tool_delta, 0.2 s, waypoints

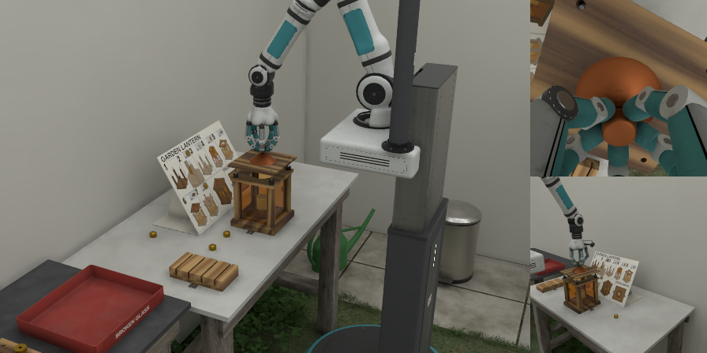R -13 791 2027, 0 100 0, 56 0 -83, 21, tips 0 -19 145, 19 -6 144, 11 16 145, -11 14 145, -17 -6 145. Base. Camera 1073, 0 41 91, 100 1 0

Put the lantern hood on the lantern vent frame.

R500500505500500498486t500518489i479507487m484478482r514480484l523508484 B501500500
